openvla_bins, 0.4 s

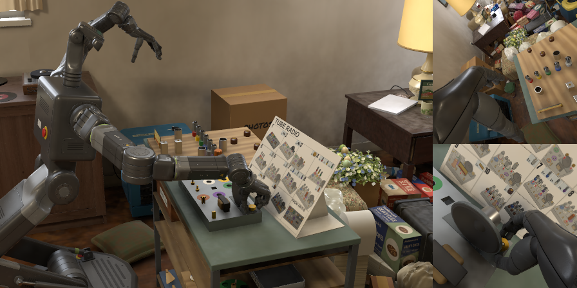R 121 212 1919, -9 87 49, 80 -23 55, 36, tips 14 22 124, 24 72 125, 7 73 125, -10 40 66, -22 39 60. L -294 -360 2378, -1 92 39, -88 18 -44, 96, tips 15 12 123, 21 -106 124, 4 -106 125, -13 -107 122, -28 -104 102. Base. Camera 1006, 1 -92 -39

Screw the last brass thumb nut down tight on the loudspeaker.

128 128 129 129 84 110 96 129 128 129 128 128 128 128 128 128 128 128 128 128 128 128 128 128 128 128 128 128 255 128 128 128 128 128 128 128 128 128 128 128 128 128 128 128 128 128 128
